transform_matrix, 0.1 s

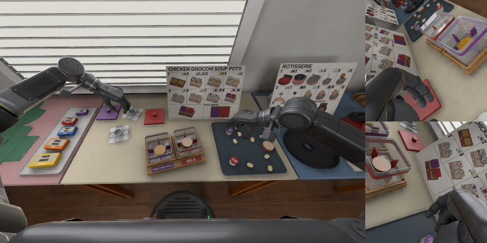R 370 -232 143, 0 0 -100, 73 69 0, 39, tips 15 9 124, 15 83 125, 7 44 74, -10 41 66, -22 39 59. L 486 290 162, 0 0 -100, 0 100 0, 26, tips 15 -26 124, 24 -67 125, 7 -67 125, -10 -40 66, -21 -39 60. Base. Head -1 50. Camera 85 -1 586, 62 -1 -79, -1 -100 0
right matrix: -0.686 0.727 0.004 0.370 0.727 0.686 -0.001 -0.232 -0.004 0.002 -1.000 0.143; gripper: 0.039; thumb: 0.015 0.009 0.124; index: 0.015 0.083 0.125; middle: 0.007 0.044 0.074; ring: -0.010 0.041 0.066; little: -0.022 0.039 0.059
left matrix: -1.000 -0.001 -0.005 0.486 -0.001 1.000 -0.004 0.290 0.005 -0.004 -1.000 0.162; gripper: 0.026; thumb: 0.015 -0.026 0.124; index: 0.024 -0.067 0.125; middle: 0.007 -0.067 0.125; ring: -0.010 -0.040 0.066; little: -0.021 -0.039 0.060
base: 0.000 0.000 0.000
head: -0.010 0.873

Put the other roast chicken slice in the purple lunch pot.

right matrix: -0.645 0.764 0.004 0.369 0.764 0.645 -0.001 -0.285 -0.003 0.002 -1.000 0.123; thumb: 0.015 0.010 0.124; little: -0.021 0.039 0.059
left index: 0.024 -0.068 0.125; little: -0.021 -0.039 0.059
